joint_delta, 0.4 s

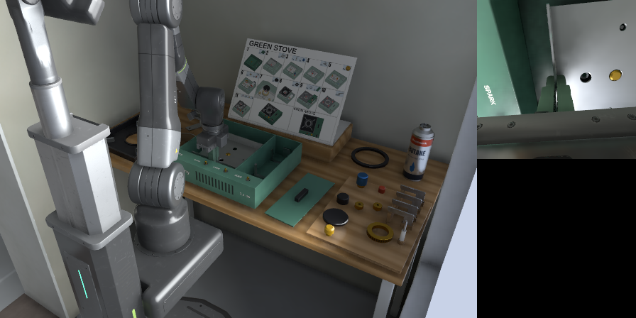R joints -20 23 119 1 37 -70, 369 44 49, 0 2 -100, 100 -2 0, 2. Torso joints 374. Base. Camera -581 -654 829, 71 45 -55, 53 -85 -1

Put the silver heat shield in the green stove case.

R500515505500478500498
